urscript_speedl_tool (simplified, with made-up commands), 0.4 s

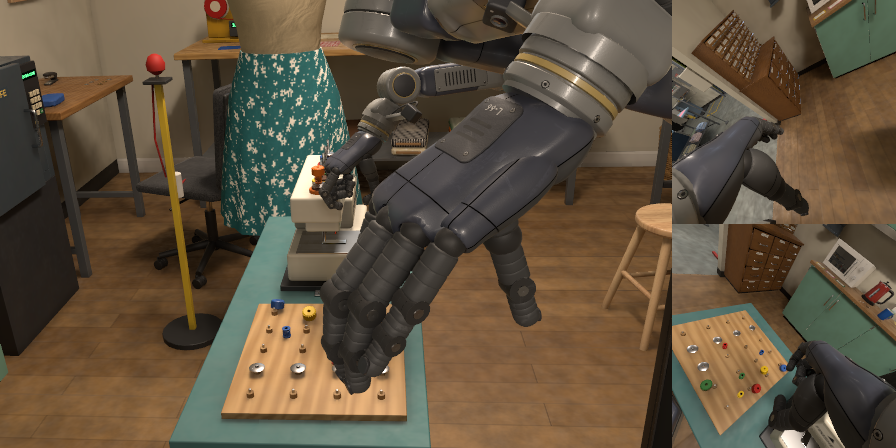R 14 449 1127, 5 99 -12, -93 0 -37, 24, tips 16 20 106, 17 74 107, 6 44 74, -10 40 66, -21 39 59. L 52 211 337, 0 100 0, 95 0 31, 96, tips 15 12 123, 21 -106 124, 4 -106 125, -13 -107 122, -28 -104 102. Base. Camera 661, -2 39 92, 100 4 0

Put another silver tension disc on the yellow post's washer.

right: speedl(in_tool([0.152, 0.026, 0.168, 0.01, 0.00, -0.02]), a=5)
right: rq_move(191)
right: set_thumb([0.000, 0.000, 0.000])
right: set_index([0.000, 0.000, 0.000])
right: set_middle([0.000, 0.000, 0.000])
right: set_ring([0.000, 0.000, 0.000])
right: set_little([0.000, 0.000, 0.000])
left: speedl(in_tool([0.000, 0.000, 0.000, 0.00, 0.00, 0.00]), a=5)
left: rq_move(0)
left: set_thumb([0.000, 0.000, 0.000])
left: set_index([0.000, 0.000, 0.000])
left: set_middle([0.000, 0.000, 0.000])
left: set_ring([0.000, 0.000, 0.000])
left: set_little([0.000, 0.000, 0.000])
set_base([0.000, 0.000, 0.000])
